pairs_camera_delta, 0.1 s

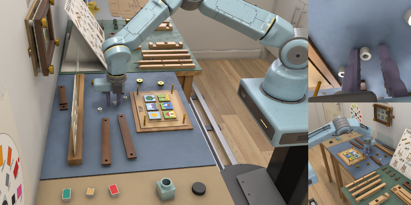R -134 -5 1103, -6 82 57, -99 4 -17, 23. Base. Camera 640, 6 -82 -56

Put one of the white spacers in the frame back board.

grip=-13 | base forward=+0 left=+0 turn_left=+0.0
